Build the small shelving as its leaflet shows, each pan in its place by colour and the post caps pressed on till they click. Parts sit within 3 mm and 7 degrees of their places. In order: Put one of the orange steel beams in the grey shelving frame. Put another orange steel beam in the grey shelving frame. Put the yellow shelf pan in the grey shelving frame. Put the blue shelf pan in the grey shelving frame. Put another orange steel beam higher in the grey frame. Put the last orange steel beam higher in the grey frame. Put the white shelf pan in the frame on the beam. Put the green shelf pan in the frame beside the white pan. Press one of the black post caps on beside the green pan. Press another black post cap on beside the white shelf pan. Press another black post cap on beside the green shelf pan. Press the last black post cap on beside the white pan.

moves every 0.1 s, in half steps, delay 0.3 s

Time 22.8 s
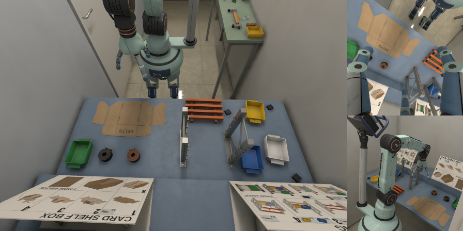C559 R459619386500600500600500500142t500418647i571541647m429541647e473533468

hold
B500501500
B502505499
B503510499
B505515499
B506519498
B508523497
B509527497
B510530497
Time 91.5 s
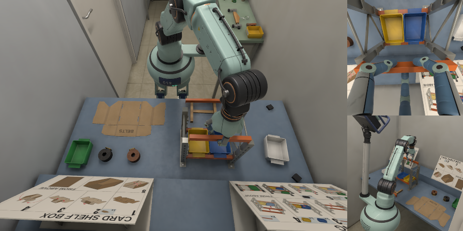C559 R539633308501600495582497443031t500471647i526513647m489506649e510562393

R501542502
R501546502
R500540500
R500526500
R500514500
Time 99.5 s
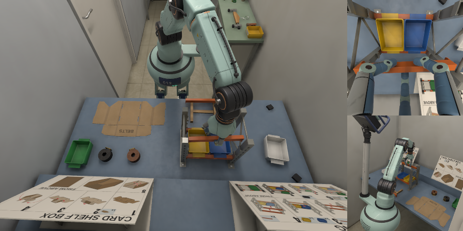C559 R539647313502600496585496448032t500471647i527513647m489506649e509561394

R496498495500502500500
R498498494
R498500488500504500500
R499500483500506500500
R499500483500506500500
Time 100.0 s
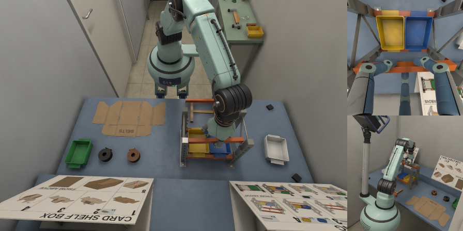C559 R538647312502600496585496447032t500471647i527514647m489506649e509562393

R500500487498504501500
R501498494
R500498497500500500500
hold
hold
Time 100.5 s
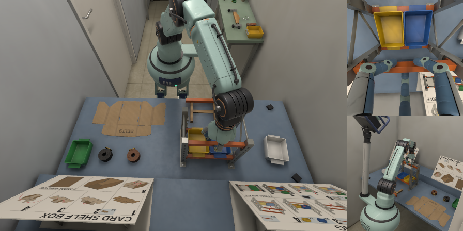C559 R538648308501600495582496443032t500471647i527514647m489506649e510564391

hold
R500504500
R500508500501500502500
R500510500
R500512500
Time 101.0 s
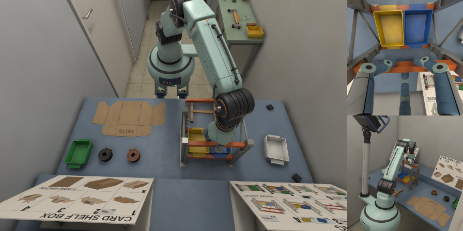C559 R538648308502600496582496443032t500471647i527514647m489506649e510565390

R500514500
R500516500
R500516500
R500514500
hold
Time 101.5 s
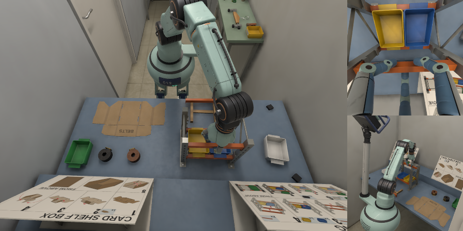C559 R538652308501600496582497443032t500471647i527514647m489506649e510566389

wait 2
Ri498501500m506496497
Rt500501500i499500500m502499499
Rt500499500i501501500m499501500
Rt500496500i503502500m497502500
Rt500494500i505503500m496502500
Rt500486499i511508499m480511497
Rt500492500i507505500m479512498
Rt500499500i501502500m484509498
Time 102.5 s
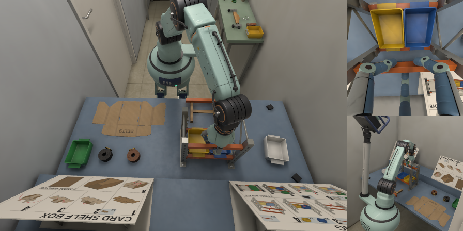C559 R538653308501600496582497443037t500468647i529515647m487508649e510567389

Ri497499500m493504499
Rm499501499
R501498502t500505500i494497500m505497500
R501496504t500505500m505498500
R499490506t500505500i495498500m505498500
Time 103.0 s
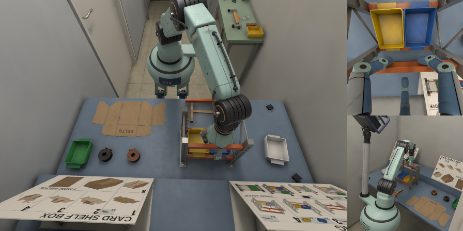C559 R538653308501600496582497443061t500462647i534519647m467519647e510567389

R501470504t500505500i495497500m505497500
R501452507t500505500i495498500
R501456530502500499500t500506498i491495497m508495497
R502474560t500501500i498499500m501499500
R503496590
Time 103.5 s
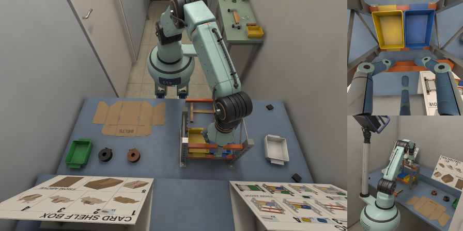C559 R539649309501600496582497443046t500469647i527515647m474515647e510564391

R504516610501498502500t500499501
R503534616
R504544613503500500500
R503552608
R503560608503500500500
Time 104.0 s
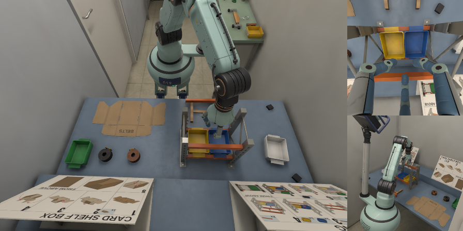C559 R539647331501600496583497444040t500471646i524514647m476514647e506549408

R504562607504498502500
R504562607
R503562606
R503560603
R505560604504500499500
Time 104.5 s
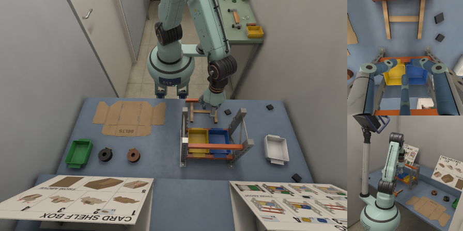C559 R540663361500600498583499444040t500472647i524514647m476514647e506543418

R505560604
R502558598503498500500
R504554587
R502546557
R501538527502500499500
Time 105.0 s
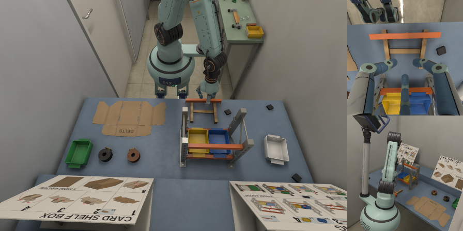C559 R541680389500600499583500445040t500472647i524514647m476514647e510543420

R499522508
hold
R500500500
hold
hold
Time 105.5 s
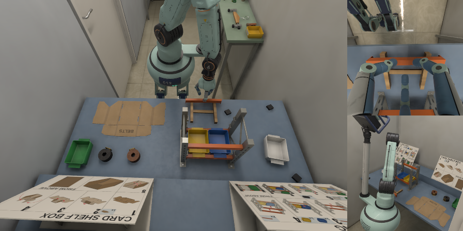C559 R541689400500600500584500445040t500472647i524514647m476514647e515546417

hold
R502516499500498500500
R503530497500496500500
R502536499
R500534500500498500500
R498528501
